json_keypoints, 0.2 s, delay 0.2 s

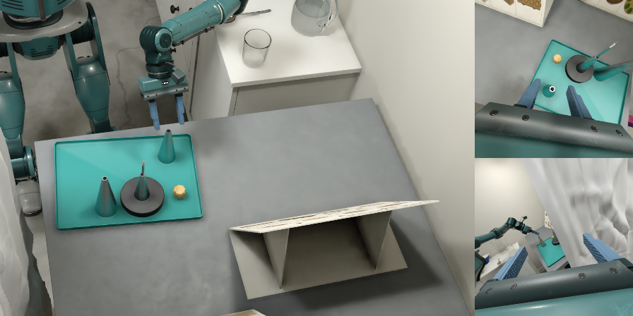R 358 -324 290, 57 82 -7, 80 -57 -17, 110. L 483 229 152, 57 1 -82, 1 -100 0, 52. Base. Camera 1453 -144 1530, -49 30 -82, 35 93 13
{"right": {"points": [290.0, -422.8, 298.7, 306.1, -287.3, 301.5, 410.4, -361.6, 278.9]}, "left": {"points": [414.5, 228.3, 249.9, 483.7, 193.3, 151.5, 483.1, 265.2, 151.8]}, "base": [0.0, 0.0, 0.000]}

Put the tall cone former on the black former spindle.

{"right": {"points": [290.1, -422.7, 298.7, 306.2, -287.2, 301.5, 410.5, -361.5, 278.9]}, "left": {"points": [414.1, 229.3, 200.6, 483.4, 194.3, 102.3, 482.7, 266.2, 102.6]}, "base": [-0.1, 0.1, 0.000]}
